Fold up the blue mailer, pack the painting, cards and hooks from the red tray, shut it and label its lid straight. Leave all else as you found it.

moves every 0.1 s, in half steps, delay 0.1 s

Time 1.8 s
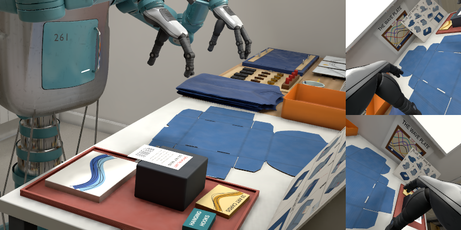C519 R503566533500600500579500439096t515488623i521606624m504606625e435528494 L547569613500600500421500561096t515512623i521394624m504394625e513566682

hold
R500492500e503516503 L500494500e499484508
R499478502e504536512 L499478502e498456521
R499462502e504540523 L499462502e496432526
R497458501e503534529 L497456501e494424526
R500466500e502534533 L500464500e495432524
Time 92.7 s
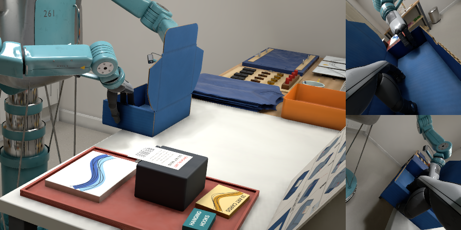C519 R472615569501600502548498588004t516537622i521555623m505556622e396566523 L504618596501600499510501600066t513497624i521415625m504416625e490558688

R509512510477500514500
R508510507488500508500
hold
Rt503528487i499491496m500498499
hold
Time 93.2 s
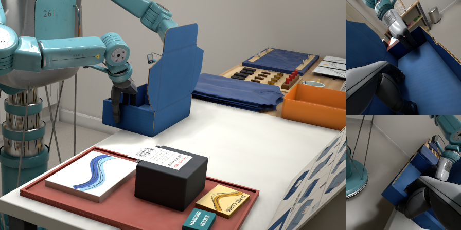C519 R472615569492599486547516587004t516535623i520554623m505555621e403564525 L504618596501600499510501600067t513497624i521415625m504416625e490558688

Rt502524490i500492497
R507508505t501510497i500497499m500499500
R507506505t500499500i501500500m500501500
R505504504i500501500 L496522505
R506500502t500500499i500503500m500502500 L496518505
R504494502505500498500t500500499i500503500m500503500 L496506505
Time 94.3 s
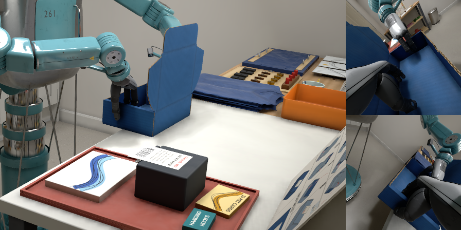C519 R473611570499600498548503588026t516525624i521565625m505566624e400564523 L503612597500600500510500600065t515493624i521413625m504413625e491556690

R503458493 L496452516
R505448489 L495450517
R505448487m500501500 L495458517
R505458489 L497468514
R503476493 L497482507
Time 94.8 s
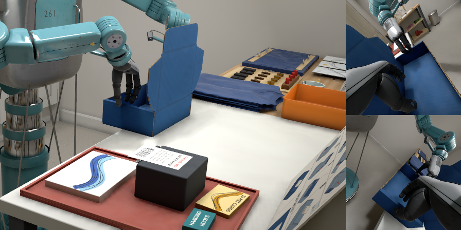C519 R474600568500600499548501588030t516524624i521569625m504569625e400560520 L502601601500600500510500600065t515493624i521413625m504413625e493551695

hold
hold
R502500501
hold
hold
L500500500
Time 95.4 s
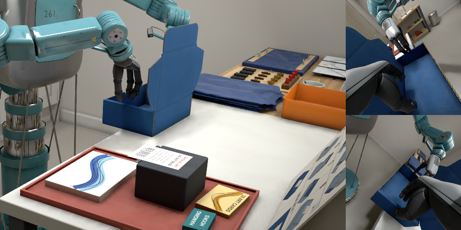C519 R475597567499600499548501588030t516524624i521569625m504569625e401559520 L502599602500600500510500600065t515493624i521413625m504413625e494550696

R497502501 L497500501
L497498501
hold
L500500500
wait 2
R501500492 L509498525500512500500t500495500i500504500m500504500
R503500486 L518496551500524500500t500490500i500510500m500510500e503486536
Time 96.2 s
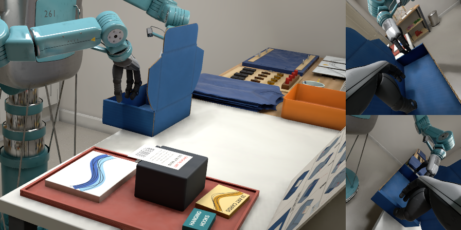C519 R475597567499600499548501588030t516524624i521569625m504569625e401559520 L501598602500600500510500600065t515493624i521413625m504413625e494550696

R506500485 L521494560500528500500t500487500i500512500m500512500
R506502485 L519496555500528500500t500489500i500512500m500512500
R503502486500502500500 L515496547500524500500t500499500i500502500m500501500
R503500488 L513498542502520501500t501489498i500508499m500504499
R503500493 L512498535501518503500t500498500i500504500m500504500
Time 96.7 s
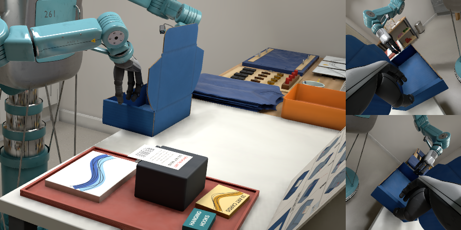C519 R476597563499600499548501588030t516524624i521569625m504569625e400559519 L505597615501600500532500595038t515480624i521427625m504427626e494547705

R503500493 L510500528499514502500t500497500i500503500
R502502494 L508500518500508500500t500494499i500504499m500503499
L504502510503506499500t501482496i499512497m500506498
R500506500 L502506505t500501500i500501500m500501500
R500510500 L500510500t499507502i500495502m500498501
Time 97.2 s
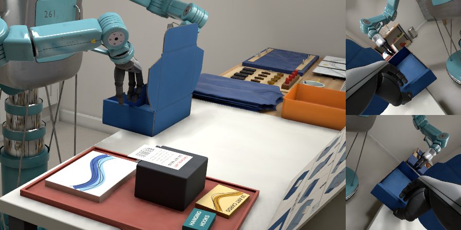C519 R476598562499600499549501587030t516524624i521569625m504569625e401558519 L508597622500600500542500591020t516469623i521436624m504432624e493547707

R500516500 L500516500
R500518500 L500520500
R500522500 L500522500i500499500
R498528499 L500524500
R497532497m500502502 L500530500
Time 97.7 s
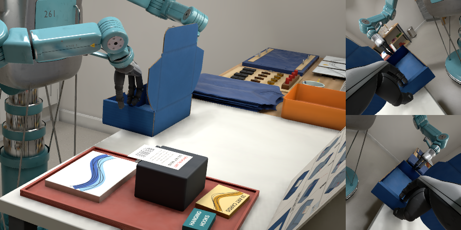C519 R477600562500600499549500587029t516524624i521569625m504567624e400560520 L508600622500600500543500590029t515476625i521432625m504432625e493548707

R498534495m500504503 L501532503502500501500
Rm500505504 Li500496501
Lm499496503
R495516491 L502516505i500495501
R495504491m500507506 L502504505i500494501m499495504
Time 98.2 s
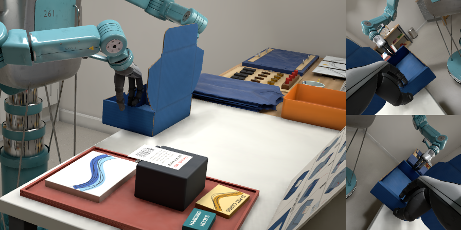C519 R477601563502600500549499587028t516524624i521569625m504565621e400560520 L507601621500600498543502590027t515476625i521434625m504433623e492550707

R496492494m500507506 L503492503m500495504
R499486497m500507506 L503482499i500499500
R509488504m499506504 L503486488i500502500
R520494508m500499499 L505494478m500501499e507490477
R526504511m500496497 L504506474m500502498
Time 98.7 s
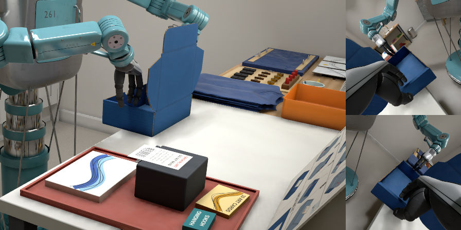C519 R477599562500600499549501587032t516524624i521569625m504574629e401559520 L508598621500600500543500590032t515476625i521429625m504428627e493548706

R525510508m500496497 L506510474m500502498
R515518506 L502518484
R506526502 L502526494
R502544501 L500544500
R500554500 L500554500
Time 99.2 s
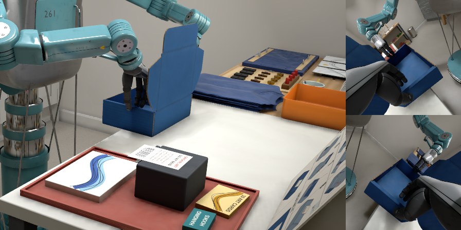C519 R482602564499600499548501587030t516524624i521569625m504570626e405560523 L509601616500600500543500590031t515476625i521430625m504430625e494549701

R500540500 L500540500
R500516500
hold
hold
hold
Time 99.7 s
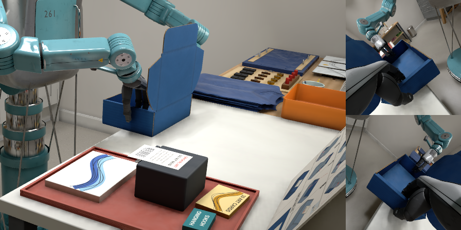C519 R482610564499600499549501587030t516524624i521569625m504570626e405563525 L509609616500600500543500590031t515476625i521430625m504430625e492553700

Rt500505500i500495500m500494500 Lt500494500i500505500m500505500
hold
Rt500505500i500495500m500494500 Lt500495500i500506500m500505500
Rt499505500i500494500m500494500 Lt500495500i500506500m500505500
Ri500495500m500494500 Lt500496500i500506500m500505500
Rt500505500i500494500m500494500 Lt500495500i500506500m500505500
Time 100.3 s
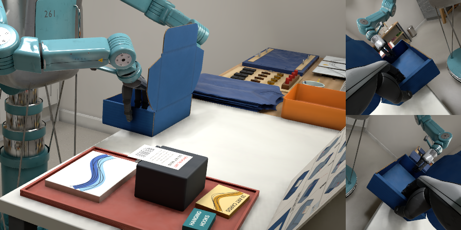C519 R482610564499600499549501587017t515530624i521563626m504562626e404563525 L509609616500600500543500590018t515469625i521437626m504437625e492553700

Rt500505500i500494500m500494500 Lt500495500i500506500m500505500
Rt500505500i500494500m500494500 Lt500495500m500505500
Rt500501500i500496500m500498499 Lt500495500i500501500m500500499
Rt501510496i500493497m501495497 Lt501491497i500508497m500503498
Rt502520492i499488494m501493495 Lt502482492i499514494m500507496
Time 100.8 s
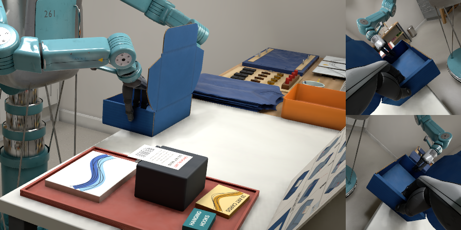C519 R482610564500600499549501587007t515534625i521556626m504556627e405563525 L509609616500600500543500590007t515464625i521442626m504441626e492552700

Rt503527489i499484492m501490495 Lt503475488i499520491m501510495
Rt503525490 Lm501509496
R500498500500498500500 L497498503500498500500
R501496498 L494496504t500475489m500507497
R501492498500496500500 L491492507500496500500
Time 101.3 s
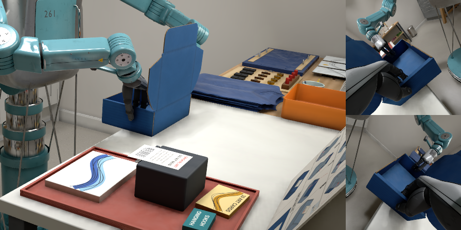C519 R482610564499600499548501588004t516537624i523555625m505556626e405563525 L509609616500600500542500591004t519464624i529446625m505444624e492553700

R498492499500494500500 L488492508500494500500
R498492499500494500500 L490492509
L493496506502498501500
R501498498 L497498503
Li491518492
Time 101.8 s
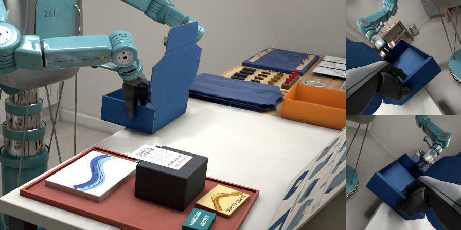C519 R482608564500600499545501589004t516537624i523555625m505556626e405562525 L506607617500600500538500592004t519464624i529446625m504444624e492552704

hold
hold
Lt504475489i500517492
hold
B503499500
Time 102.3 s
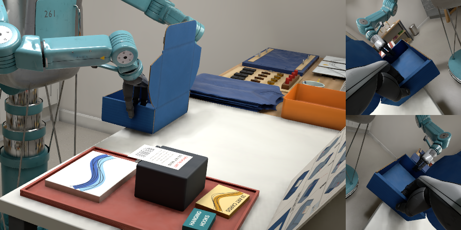C519 R482608564500600499545501589004t516537624i523555625m505556626e405562525 L506607618500600501538499592004t514463624i519444625m504443625e492552704

B513498500
B527496500
R503502497499498502500 B540494500
B550492500
B557491500
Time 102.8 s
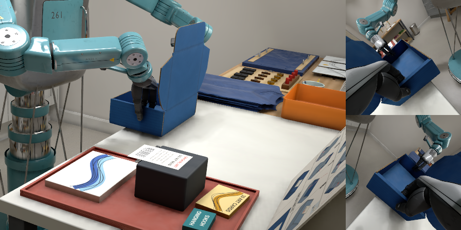C519 R490608558500600499544501590004t516537624i523555625m505556626e414562519 L515607612500600500538500592004t515463624i521444625m504443625e501552698

R501500498500500500500 B559490500
B558490500
B553491501
B544493501
B533495500
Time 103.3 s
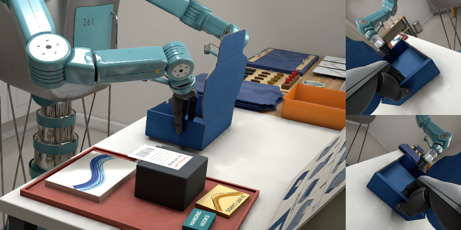C519 R517608540499600499544501590004t516537624i523555625m505556626e441562501 L541608594500600501538499592004t515463624i521444625m504443625e527552680

B520497500
Rt504524489i497483492
hold
hold
hold
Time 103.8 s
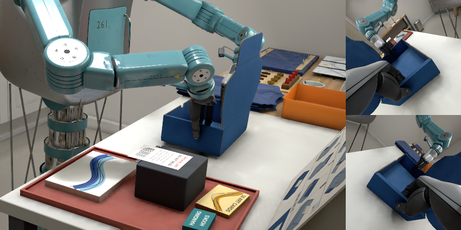C519 R525608535499600499544501590004t516537624i522555625m505556626e449562496 L549607589500600501538499592004t515463624i521444625m504443625e535552675

hold
hold
hold
R500504500 L500504500
R500508500 L500510500
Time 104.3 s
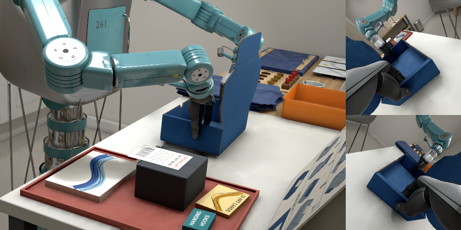C519 R525608535499600499544501590004t516537624i521555625m505556626e449562496 L549607589500600501538499592004t515463624i521444625m504443625e535552675

R500510500501500498500 L500512500
R500508500503502499500 L500510500
R498506499 L500508500498500499500
R500504500 L500506500t505475489i499518492m500507497
hold
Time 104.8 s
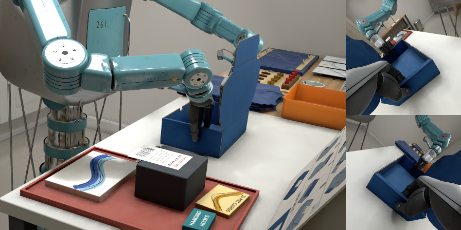C519 R525610535500600500545500589004t516537624i521555625m505556626e448563496 L549610589500600500538500592004t515463624i521445625m504443624e534553675

hold
hold
Li494518492
hold
Rt502513496i499492497m500495498 Lt502487495i497510496m500503499
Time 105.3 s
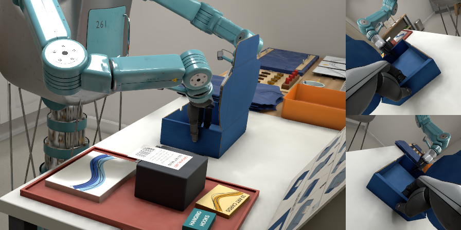C519 R525610535500600500545500590004t516536624i521555625m505556626e448563496 L549610589500600500538500593004t516463624i524445625m504443624e534553675

Rt500501500i500500501m500499500 Lt501500500i503502499m500501500
Rt500499500i500501500m500501500 Lt501501500i504500500m500499500
Rt500499500i500501500m500502500 Lt501501500i502499500m500498500
Rt500499499i500502499m500502499 Lt501501500i501498500m500498500
Rt500498499i500503499m500503499 Lt501502500i501498500m500497500
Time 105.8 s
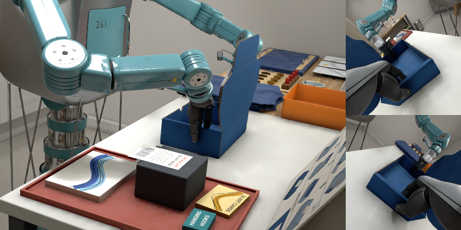C519 R525610535500600500545500589008t516534624i521557626m505558626e448563496 L549610589500600500538500592008t516465624i525443626m504441625e534553675

Rt500491500i500510500m500509500 Lt500508500i500490499m500492500
Rt500490500i500512500m500511500 Lt499510500i498486499m500490500
Rt500493500i500508500m499508500 Li498490500m500493500
Rt500497500 Li497496500
Li497501500
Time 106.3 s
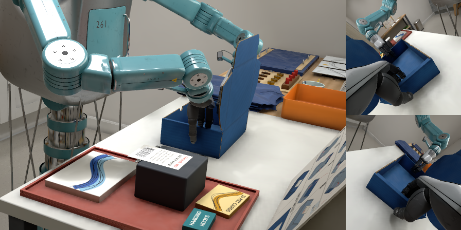C519 R525610535500600500545500589029t516525624i521569625m504569625e448563496 L549610589500600500538500592030t516475624i524430625m504431625e534553675

Li498501500
R500492500 L500492500
R498478499 L500476500
R498458499 L500458500
R498444499 L498444499
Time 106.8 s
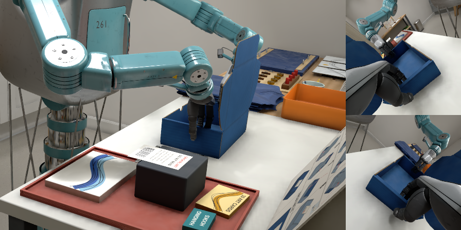C519 R525607535500600500545500589030t516524624i521569625m504569625e448563496 L549607589500600500538500592030t515476624i521431625m504431625e534552675

R496442498500502500500 L500442500
R494452498500508500500 L499452502
R484466496500526500500 L502464512500498500500
R470474494500548500500 L507470526500496500500
R453482489500566500500 L511474543502492501500
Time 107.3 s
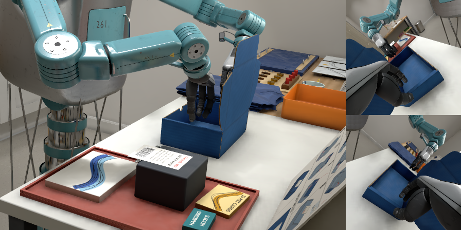C519 R523595535500600500552500585030t516524624i521569625m504569625e446559492 L549595590501600500538500593030t515476624i521431625m504431625e536547677

R446488484502572501500 L512476555502488501500
R442494479502568501500 L516480567500486500500
R440500473500560500500 L519488577499486502500e478478571
R437502464500554500500 L515494564499488502500
R435504454502550501500 L508496533
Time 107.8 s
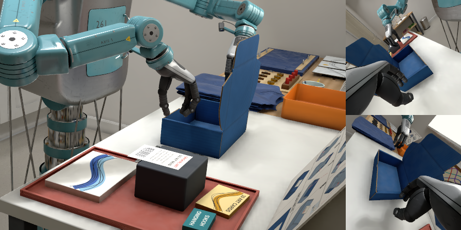C519 R508593529500600499593500538030t516524624i521569625m504569625e426557485 L553590607500600500527500596030t515476624i521431625m504431625e532543692

R428506443503548499500
R422506432501548498500
R416504425500548500500
R413506417500546500500
R408508408498544499500
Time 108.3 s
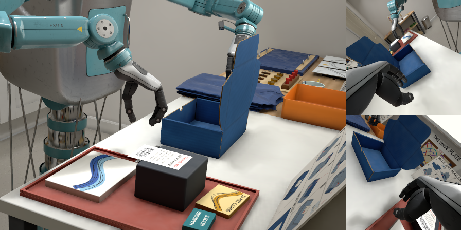C519 R488594511502600500600498494030t516524624i521569625m504569625e400543480 L553589609500600500525500597030t515476624i521431625m504431625e531542695

R404510401498544499500e439330512
R410508407501538498500e460358525
R427506420501530498500
R450506447500520500500
R478504474
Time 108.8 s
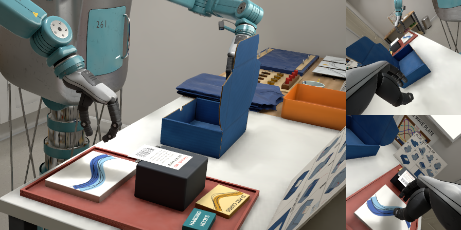C519 R467596489503600499593497462030t516524624i521569625m504569625e385507484 L554589609500600500525500597030t515476624i521431625m504431625e531542695

hold
R500500500
hold
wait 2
Rt499498501i500504501
Rt499485503i500520500m500511501
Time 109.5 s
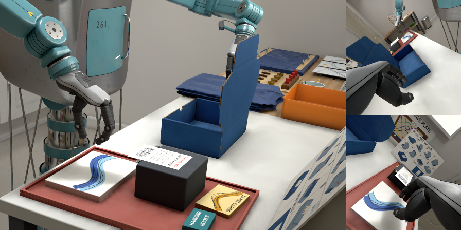C519 R465596487503600499592497460030t516524624i521569625m504569625e384505485 L554589609500600500525500597030t515476624i521431625m504431625e531542695

Rt499464498i500540494m500531498
Rt500451487i500546487m500547490
Rt500457481i500537484m500542486
Rt499475485i500521488m500530485
Rt501490491i500511492
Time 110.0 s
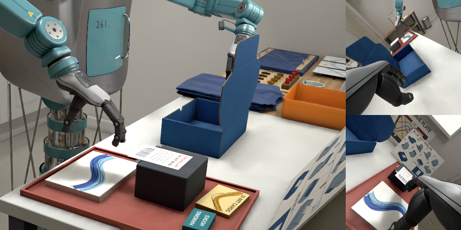C519 R465596487503600499592497460096t515481620i521614617m504608621e384505485 L554589609500600500525500597030t515476624i521431625m504431625e531542695

Rt501496496m500507495
hold
R498510499t500502501i500499501m500500501 Lt500506500i500494500m500494500
R496526500t500507505i499495503m500497502 Lt500511500i500488500m500488500
R494540500t500503503i500498502m500498502 Lt500516500i500484500m500484500
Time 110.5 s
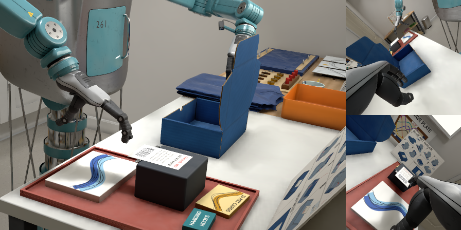C519 R465597487503600499592497460096t515464607i521630607m504630608e384505484 L554589609500600500525500597033t515477624i521429625m504430625e531542695

R496546498500502500500t500505503i500496502m500497501 Lt500517500i500484500m500483500
R506548496t500499500i500500501m500498502
R516548492t500501501i500499501m500499501
R519546490t500508505i500494504m500496502
R516540492t500498499i500500501m501501500
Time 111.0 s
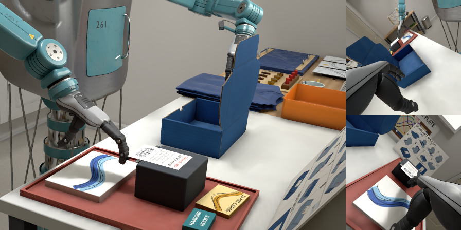C519 R465607486503600499591497460096t515469611i521626610m504627611e386516482 L554589609500600500525500597073t515497624i522409625m504409625e531542695

R512534496m501503499
R507528499t500495497i500503498m502504499
R504522502m502503499
Rm502502499
Rm500500499
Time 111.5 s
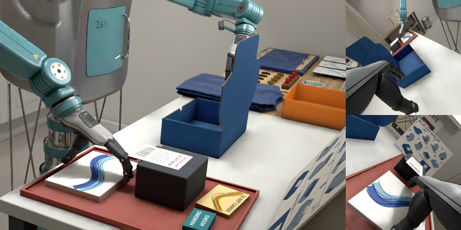C519 R468617485503600499591497459096t515468611i521626611m504627612e389525481 L554589609500600500525500597075t515498624i522409625m504408625e531542695

Rm500499500
hold
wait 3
R501498498
hold
hold
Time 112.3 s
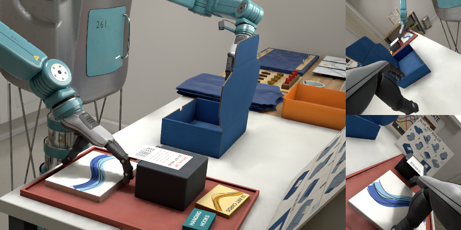C519 R468617485503600499591497460096t515468610i521626610m505626611e389525481 L554589609500600500525500597075t515498624i522409625m504408625e531542695

hold
R499502502t500506504i500495504m500495504
R499504502t500510507i500489508m500489508
R500504500t500511508i500489509m500488509
Rt500504504i500489508m500488508
Rt500498498i500498500m500500499
